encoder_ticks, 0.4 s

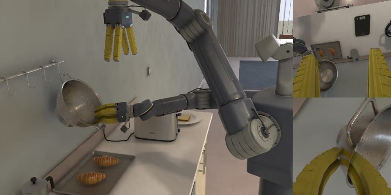R joints 83 -5 -85 75 13 -40 149, 737 332 314, 70 71 -6, -32 39 86, 3. L joints 143 -15 85 80 -80 -148 5, 388 452 631, 0 0 -100, -39 92 0, 110. Camera -306 1067 780, 66 -69 -30, -73 -68 -4
2990,1991,1081,2901,2195,1589,3744,3,3669,1879,3016,2953,1141,359,2108,110

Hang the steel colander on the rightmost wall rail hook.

2902,1958,1164,2829,2006,1668,3715,0,3670,1879,3015,2954,1140,359,2108,110
